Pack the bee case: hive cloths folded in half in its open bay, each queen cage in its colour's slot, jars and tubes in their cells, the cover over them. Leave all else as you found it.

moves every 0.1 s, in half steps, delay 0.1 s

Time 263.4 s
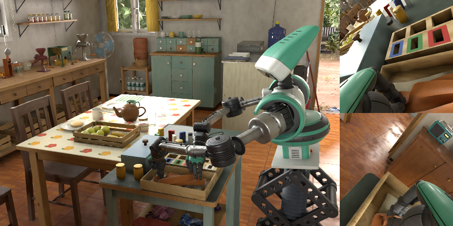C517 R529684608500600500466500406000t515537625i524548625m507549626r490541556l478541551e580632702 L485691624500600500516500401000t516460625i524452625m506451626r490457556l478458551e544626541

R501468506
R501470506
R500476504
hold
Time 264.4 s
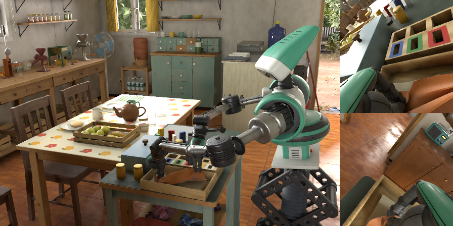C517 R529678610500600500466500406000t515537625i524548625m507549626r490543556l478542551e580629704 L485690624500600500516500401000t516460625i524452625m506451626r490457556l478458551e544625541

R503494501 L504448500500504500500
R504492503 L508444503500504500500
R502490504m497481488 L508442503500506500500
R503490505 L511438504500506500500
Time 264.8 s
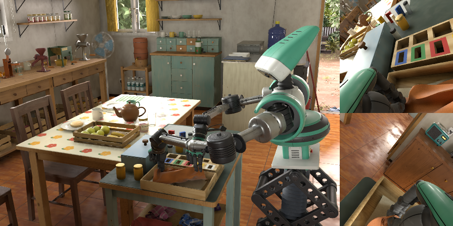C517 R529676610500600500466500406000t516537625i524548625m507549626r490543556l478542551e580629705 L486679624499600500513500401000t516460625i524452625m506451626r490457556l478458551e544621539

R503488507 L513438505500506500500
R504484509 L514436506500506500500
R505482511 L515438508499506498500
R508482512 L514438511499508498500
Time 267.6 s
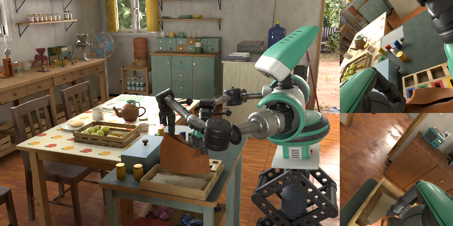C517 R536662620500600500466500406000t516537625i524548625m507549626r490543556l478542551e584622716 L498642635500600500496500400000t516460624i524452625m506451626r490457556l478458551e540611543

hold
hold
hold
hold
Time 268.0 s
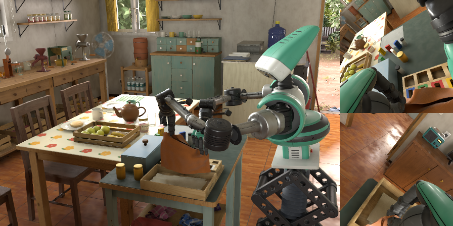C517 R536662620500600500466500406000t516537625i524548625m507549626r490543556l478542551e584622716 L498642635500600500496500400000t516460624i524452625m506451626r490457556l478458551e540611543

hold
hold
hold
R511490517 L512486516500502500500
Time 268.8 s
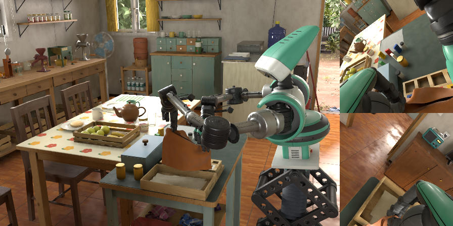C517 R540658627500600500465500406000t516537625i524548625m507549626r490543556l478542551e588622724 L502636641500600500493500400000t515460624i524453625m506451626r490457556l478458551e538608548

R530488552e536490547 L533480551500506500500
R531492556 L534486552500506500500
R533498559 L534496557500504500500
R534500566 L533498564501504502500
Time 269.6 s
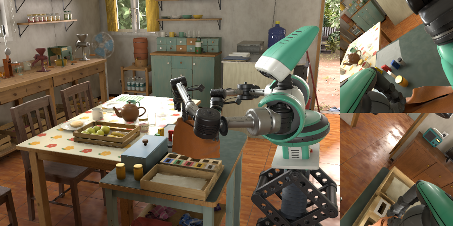C517 R554657653499600500465499406000t516537625i524548625m507549626r490543556l478542551e611622744 L516634666500600500487500401000t515460624i524453625m506451626r490457556l478458551e532606566

R529516564 L530512566e493494554
R527534556 L527524560
R524550549 L524536555
R521560543 L523548551
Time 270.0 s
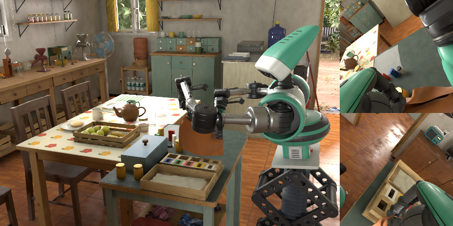C517 R560662665499600500465500406000t516537625i524548625m507549626r490543556l478542551e624623750 L522637680500600500485500401000t515460624i524453625m506451626r490457556l478458551e531607576

R519562540 L521554552
R516554537 L519554553
R515544535 L520550555
R513534531 L521550557
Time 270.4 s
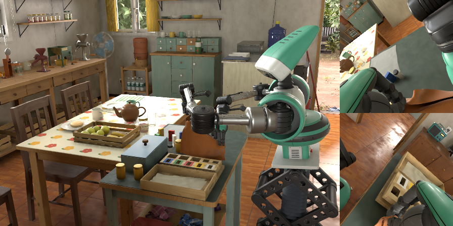C517 R563674673500600500465500406000t516537625i524548625m507549626r490543556l478542551e634625752 L527648691500600500485500401000t515460624i524453625m506451626r490457556l478458551e531611586

R514530529 L521550557e507514550
R511528528 L520550555e508512549
R512526530 L517550554
R512526530 L519552553
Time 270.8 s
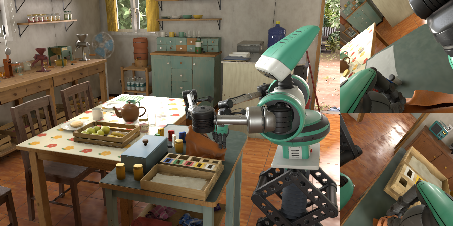C517 R566680680500600500465500406000t516537625i524548625m507549626r490543556l478542551e640626752 L531659702500600500485500401000t515460624i524453625m506451626r490457556l478458551e533614597

R512526530 L519550553
R512526530 L518552551
R513526527 L516552548
R510524526 L515552540
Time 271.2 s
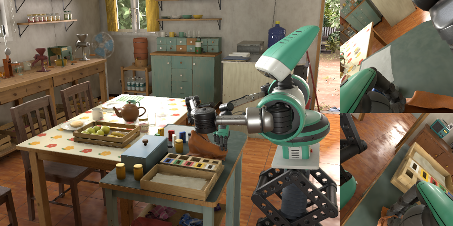C517 R569686686500600501465500406000t516537625i524548625m507549626r490543556l478542551e645625753 L534670713500600500485500401000t515460624i524453625m506451626r490457556l478458551e537620607

R510524524 L513552531
R509522522 L510554524
R510520520 L507556519e518522523
R507518519 L504556513e516520519
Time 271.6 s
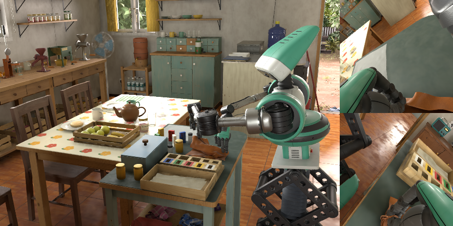C517 R571691691500600501465500406000t516537625i524548625m507549626r490543556l478542551e649625753 L537681719500600500485500401000t515460624i524453625m506451626r490457556l478458551e541625613

R506514517 L504554509
R504508509 L503536505
R503506505
hold
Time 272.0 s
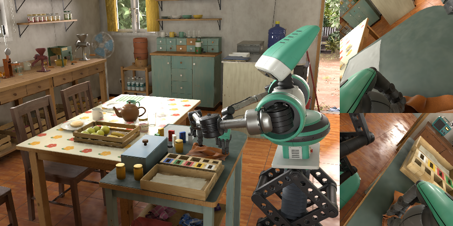C517 R572693693499600500465500406000t516537625i524548625m507549626r490543556l478542551e650624753 L538690721500600500485500401000t515460624i524453625m506451626r490457556l478458551e544628616

hold
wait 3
L497498499
hold
hold
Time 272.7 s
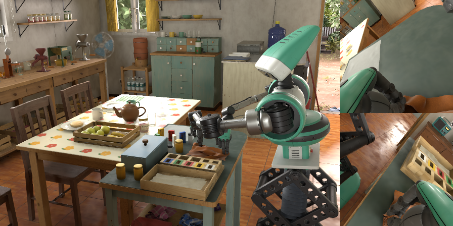C517 R572693694500600501465500406000t516537625i524548625m507549626r490543556l478542551e650624753 L537690721500600500485500401000t515460624i524453625m506451626r490457556l478458551e543628615

L500500500
hold
R500506500
R498512501
R499518503
R500522504
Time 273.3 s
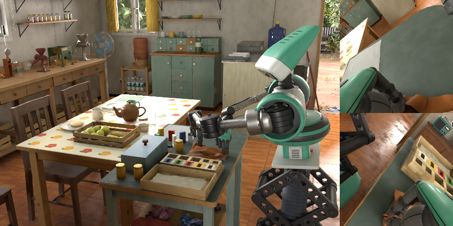C517 R572694694500600501465500406000t516537625i524548625m507549626r490543556l478542551e650625753 L537690721500600500485500401000t515460624i524453625m506451626r490457556l478458551e543628615

R499520503
R498516501500500500500
hold
R497516504
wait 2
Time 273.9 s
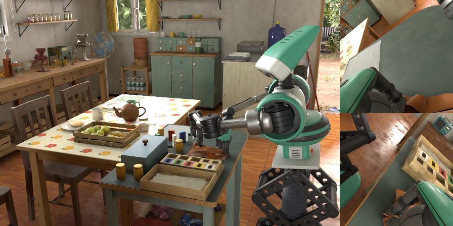C517 R573695694500600500465500406000t516537625i524548625m507549626r490543556l478542551e650625753 L538690721500600500485500401000t515460624i524453625m506451626r490457556l478458551e543628615

hold
R498516505t504535483i494485492m497483489r500500501l500500501
R499516507t501524491i497493496m499491494r500499504
R500516509t500504498i499507500m499506498r501498509l501498505
R501516511t499503500i499505500m499504499r500499506l501498507
R503514510t498497500i499509500m498508499l501498506
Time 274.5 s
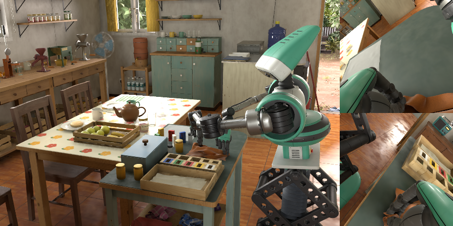C517 R573695695500600500465500406000t517538624i524553625m508553625r490541562l478540554e651625753 L537690721500600500485500401000t515460624i524453625m506451626r490457556l478458551e543628615

R503510510t498497501m499506500r500500502l500499504
R503508510t498491500i499512500m498511500l500500502
R503508510t498494500i499508500m499507500
R502508508t499488500i499512500m499511500r500499501
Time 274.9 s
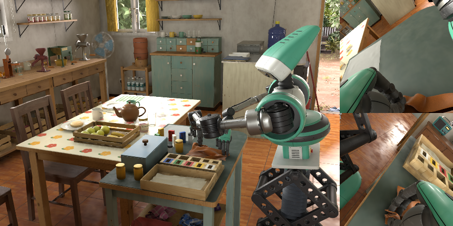C517 R573696696500600500465500406012t515533624i523560624m505561624r490541565l478539559e652624753 L537690721500600500485500401000t515460624i524453625m506451626r490457556l478458551e543628615

R500506509t500496500r500499501
R500506509t501492500i499515501m500513501
R500506509
R501506506t501487500i500517500m500514500
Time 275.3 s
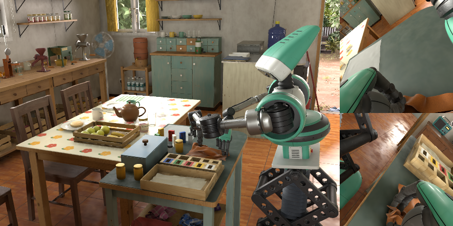C517 R574696698500600500465500406029t515526624i522570624m505572624r490540566l478539560e653624753 L537690721500600500485500401000t515460624i524453625m506451626r490457556l478458551e543628615

R501506506t501491500i500513501m501509501
R501506506t501488499i500516500m501512500
R503506505t500490500i501515501m501508501
R502506504t500494500i501516500m501509500
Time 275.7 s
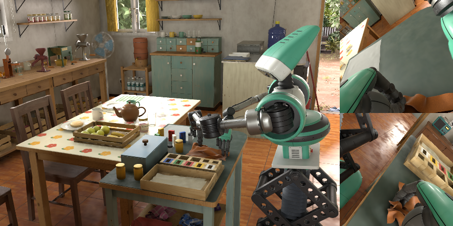C517 R574696700499600500465500406052t516514624i522579624m506583624r490540566l478539560e654623753 L537690721500600500485500401000t515460624i524453625m506451626r490457556l478458551e543628615

R502506504i501517500m501507501
R502506504i501517499
R502506504t500497500i501518499m500505500
R503506501i501516499
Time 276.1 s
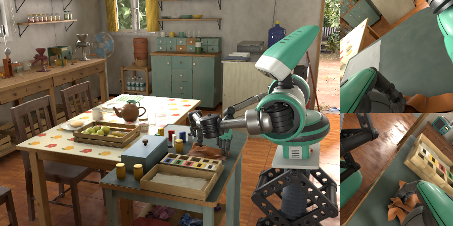C517 R575696701499600500465499406065t515510624i523590624m506590625r490540566l478539560e655623753 L537690721500600500485500401000t515460624i524453625m506451626r490457556l478458551e543628615

R504504503t500496500i501509499m500504500
R503504507t500493501m500505501
R503504507t499492500i501502500m500505501
R503504507t499491500m500506501
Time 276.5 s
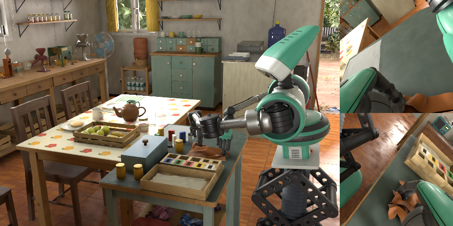C517 R575696702499600500465500406078t515505625i524602623m507594625r490540566l478539560e655622753 L537690721500600500485500401000t515460624i524453625m506451626r490457556l478458551e543628615

R503504507t500493500i500497502m500506501
R503504507t500496500i499494502m500506501
R503504505t500497500i499496502m500506500
R503506505t500498500m500506500
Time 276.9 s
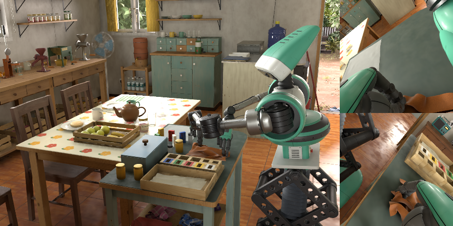C517 R575696704499600500465499406087t515497624i524600625m507599625r490540566l478539560e656622753 L537690721500600500485500401000t515460624i524453625m506451626r490457556l478458551e543628615

R503506505
Rm499503500
R503504501i500496501
Ri500495501m499500501
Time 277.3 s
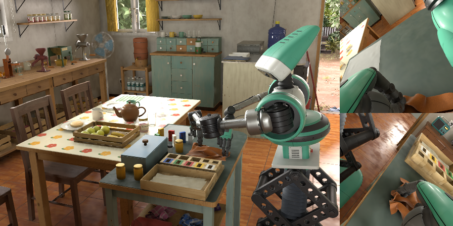C517 R576696704499600499465499406091t515495624i524600625m506602625r490540566l478539560e657622753 L537690721500600500485500401000t515460624i524453625m506451626r490457556l478458551e543628615

hold
Ri500494501m500499501
Rm500498500
hold
R501502502m500497500
R501492502
R503482501m500497501
R502476499m500498500
